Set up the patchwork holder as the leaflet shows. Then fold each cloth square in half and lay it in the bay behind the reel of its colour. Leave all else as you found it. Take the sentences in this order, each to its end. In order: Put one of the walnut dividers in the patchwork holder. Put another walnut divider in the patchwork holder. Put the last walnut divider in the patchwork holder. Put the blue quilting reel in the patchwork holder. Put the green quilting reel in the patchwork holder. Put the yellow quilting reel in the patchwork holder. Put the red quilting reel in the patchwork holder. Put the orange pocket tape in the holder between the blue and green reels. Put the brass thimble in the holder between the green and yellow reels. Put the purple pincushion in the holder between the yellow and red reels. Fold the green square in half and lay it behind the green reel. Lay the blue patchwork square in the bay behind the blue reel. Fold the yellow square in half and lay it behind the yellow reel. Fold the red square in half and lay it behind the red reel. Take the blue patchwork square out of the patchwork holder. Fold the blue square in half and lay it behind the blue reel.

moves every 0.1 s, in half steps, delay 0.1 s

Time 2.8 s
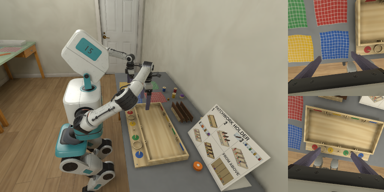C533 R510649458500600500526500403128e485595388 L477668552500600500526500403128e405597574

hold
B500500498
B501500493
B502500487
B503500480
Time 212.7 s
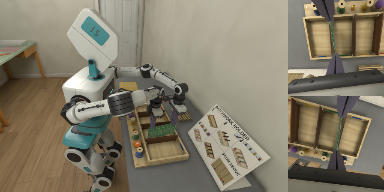C533 R523668420500600500529500404002e483580359 L559668430500600500471500596002e511601489

R500526500500510500500 L505524487500510500500
R500528500500506500500 L504528494500506500500
R501530502e506508504 L501530497499504498500
R501532502500502500500e508508507 L500532500
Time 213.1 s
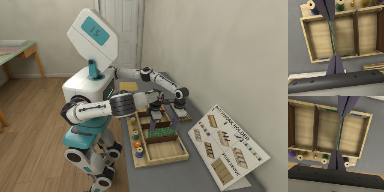C533 R523674420500600500522500403002e485582360 L560674428500600500478500598002e511605485

R498530505e509508511 L499530507
R496526511497500499500 L499526512496500500500
R495520518495500498500 L496522520494500501500
R494516525493500499500 L494516525493500499500
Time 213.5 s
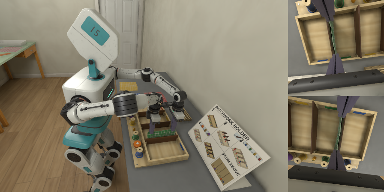C533 R522681422501600498522498402002e488584364 L559681430500600497478503598002e513608492

R494514527493500499500 L494512527493500499500e506492552
R494512527495500498500 L494512527493500499500
R494514527495500498500 L494514527495500498500
R494516527495500498500 L494516527495500498500
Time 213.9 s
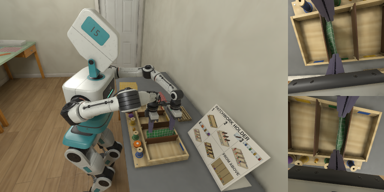C533 R521683427502600493522493403002e490584370 L558684435502600493478508597002e514607500

R495516522495500498500 L495516522494500501500
R495514518495500498500 L495514518496500500500
R496510515496500500500 L497510512497500499500
R498506510 L498508510497500499500
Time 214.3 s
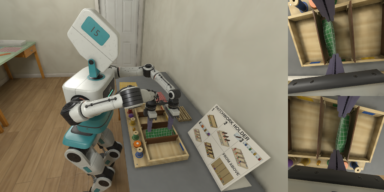C533 R520687432503599489521488403002e492585379 L557687440503599489478512597002e514608510

L498504505
hold
R500500500
hold
R500502500 L501500502
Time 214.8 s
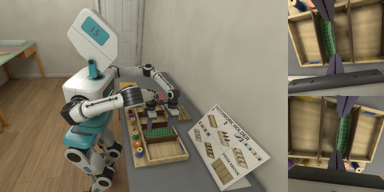C533 R520687433502599489521488403002e492586379 L557687441503599488478512597002e514608511

R500506504 L500504504
R497510508497500499500 L499510507
R497514512 L497516512498500501500
R497518517 L497518517
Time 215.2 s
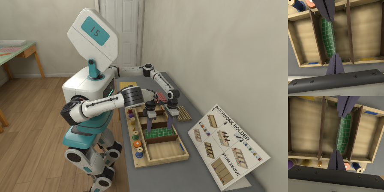C533 R520689434503599488522487403002e492586381 L556689442503599488478512597002e514609512

R497520517498500501500e504508524 L497522519497500499500
R495524518 L495524518
R495526518499500498500 L495526518
R497528517 L496526515
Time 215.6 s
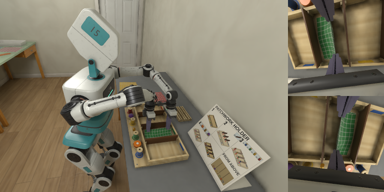C533 R519694438503599487522486403002e494589386 L555694446503599486479514597002e514611517

R497524512 L498524514
R498520510 L499522512e498504510
R499516507 L499518507e501504502
R498512505 L500512504e499500503
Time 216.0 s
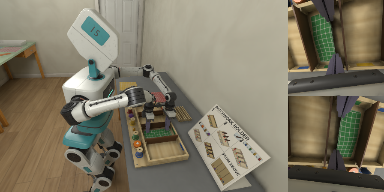C533 R518699441503599486521486403002e495592389 L555699449503599486479514597002e514613519

R499506503 Le500500500
hold
R500500500
hold
R500500500500500500513 L500500500500500500513
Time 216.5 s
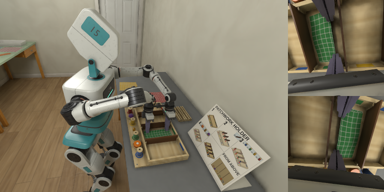C533 R518700441503599487521486403002e495593390 L555700449503599487478514597002e514613520

hold
hold
hold
hold
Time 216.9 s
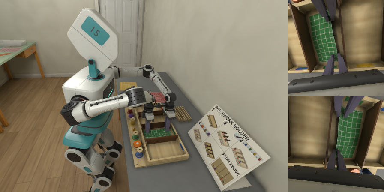C533 R518700441503599487521486403015e495593390 L555700449503599487478514597015e514613520

hold
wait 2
R500492500 L500492500
R500482500 L500482500
R500472500501500502500 L500470500
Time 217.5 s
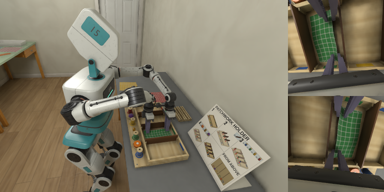C533 R518698441503599487521486403015e495592390 L555698449503599486479514597015e514613520

R500464500503500501500 L500464500503500501500
R502460499504500500500e490476483 L500460500505500502500
R499458498507500501500e489476476 L499458498507500501500
R499456498508500503500e490478474 L500456496507500501500
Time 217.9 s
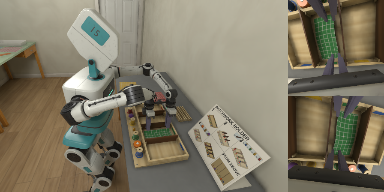C533 R518691441503599489522489403015e494589387 L555691449502599489478511597015e514610519

R500458496508500503500 L502456495508500503500
R500462496505500502500 L500462496508500503500
R500468496505500502500 L500468496507500501500
R501474497 L502476499
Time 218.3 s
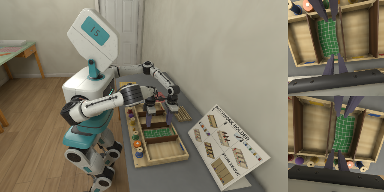C533 R518681440501600495522495402015e491584380 L555681448501600495478505597015e514604514

R502482499503500501500 L501482497503500501500
hold
L500498500
hold
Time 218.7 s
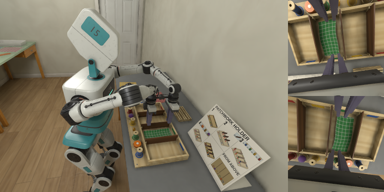C533 R519679440501600496522496402015e491583378 L555679448501600497478503598015e513603513

hold
hold
B500500504
B500500512
B500500522
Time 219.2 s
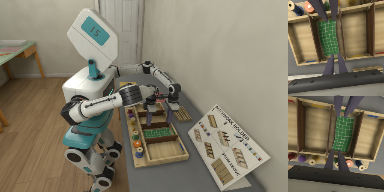C533 R519679441501600496523496403015e492583380 L555679449501600497477503597015e512603514

B500500531
L499500503 B500500539
B500500546
R499498503 B500500553
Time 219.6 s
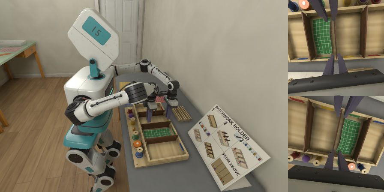C533 R519679451501600496532496405015e499583389 L554679464501600497467503594015e504603525

B500500559
B500500565
L501500502 B500500570
B500500574
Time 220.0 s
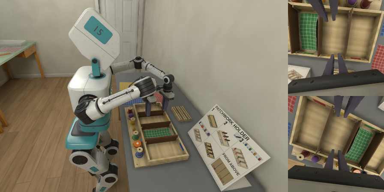C533 R517679468502600497547496412015e507583401 L550679485501600497453504588015e492603537

B500500577
B500500580
B500500581
L498500501 B500500580
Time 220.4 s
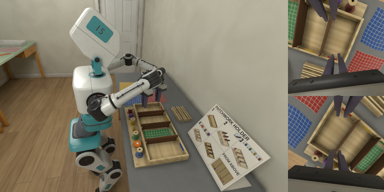C533 R510679491502600497567496425015e515583423 L538679516502600497433504574015e470603552

B500500579
B500500578
B500500575
B500500571
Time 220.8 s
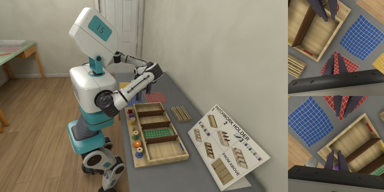C533 R497679512503600498583496444015e519583448 L517679543503600498417504556015e443603561

B500500567
L501500497 B500500561
B500500555
B500500548
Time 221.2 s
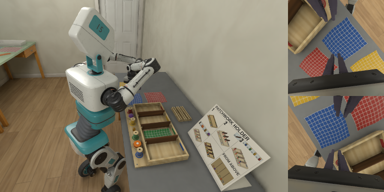C533 R482679527504600498593496462015e517583469 L496679562503600498407504538015e419603564

B500500540
B500500532
R502500499 L502500499 B500500524
B500500515
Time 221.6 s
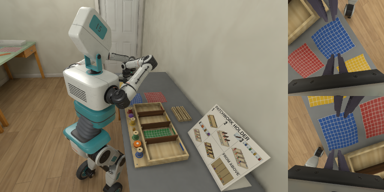C533 R471679534504600499597496474015e513583481 L481679571504600499403504525015e404603563

R502500499 L504500498
L502500499
hold
hold
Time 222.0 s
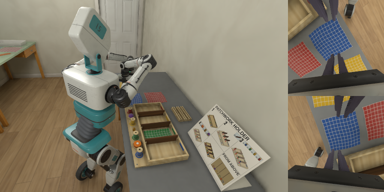C533 R469679536504600499597496477015e513583484 L478679572503600499403504523015e402603563

hold
R506504499500496500503 L501504502500496500503
R513510501500490500509 L501508502500490500509
R520516500501484502500 L501514502501486502500
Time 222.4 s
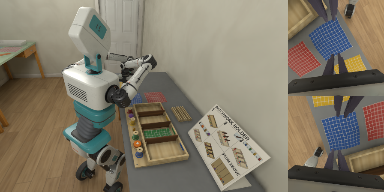C533 R470679535504600499598496479015e513583483 L478679572503600499402504521015e402604563

R526518499501480502516 L502518504501482502516
R531520501501478502500 L502520504501478502500
R531522501499478503507 L500522504501476502508
R531522501499476503500 L500524504501476502500
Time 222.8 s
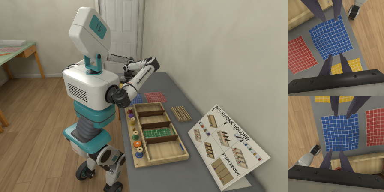C533 R476683536502600500600498494038e518587482 L478683573502600500400502506038e403605563

R532522503501476502506 L501524502499476503506
R530524504501478502500 L503524501499478503500
R528528505500480500500 L503526501501480502500
R520536504500486500500e507518501 L500534500501486502500e508510499
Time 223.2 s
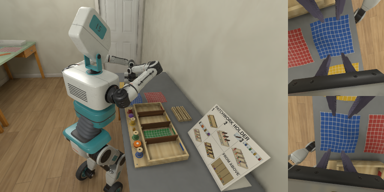C533 R483689536500600500599500512044e523592480 L478689573500600500401500488044e405608562

R512542501500492500500e502518505 L499542498500492500500e508514499
R505542502500496500500e500520509 L500544500500496500500
R503540501 L500542500
R500536500 L500534500
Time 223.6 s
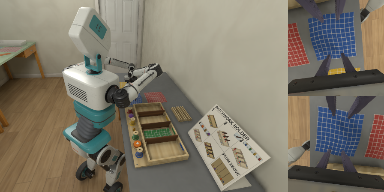C533 R485698537500600500598500518044e524596481 L478698573500600500402500482044e406611562

R499528498 L500528500
R498520501 L500522500
R500516500 L500516500
R500512500 L500512500
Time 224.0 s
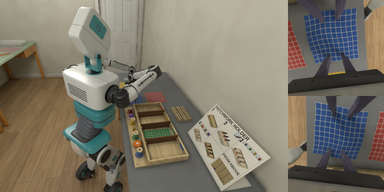C533 R485704536500600500598500518044e524601483 L478704573500600500402500482044e407615562

R500510500 L500510500
hold
R500506500500500500503
R500506500500500500503
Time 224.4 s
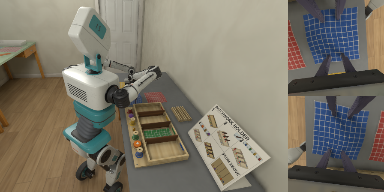C533 R485704536500600500598500518044e524601483 L478704573500600500402500482044e407616562

R500506500500500500503
R500506500500500500497
hold
hold
R500506500500500500504 L500506500500500500497
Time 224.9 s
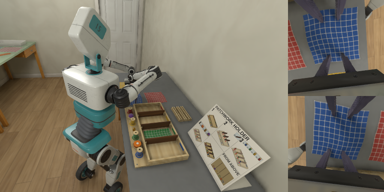C533 R485704537500600500598500518045e524601483 L478704573500600500402500482044e407616562

R500506500
hold
L500506500498500501500
hold
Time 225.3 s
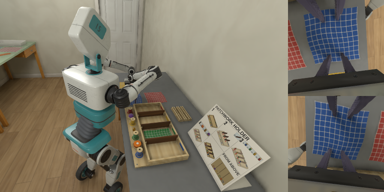C533 R485704537500600500598500518042e524601483 L478705573500600500402500482042e407616562

hold
R502506499500500500506 L500506500500500500495
hold
hold
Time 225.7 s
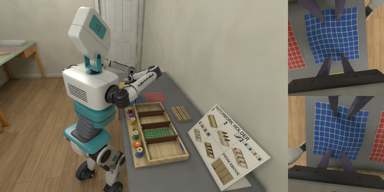C533 R485704537500600500598500518042e524601483 L479705573500600500402500482037e407616562

hold
R502506499500500500505 L498506501498500501497
hold
hold
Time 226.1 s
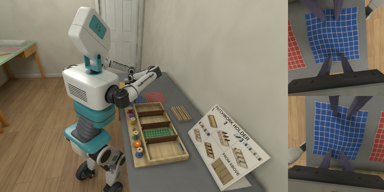C533 R485704537500600500598500518034e524601483 L479704573500600500402500482035e407616562

R500504500500500500506 L498504501500500500495
hold
hold
R502504499500500500506 L500504500500500500497
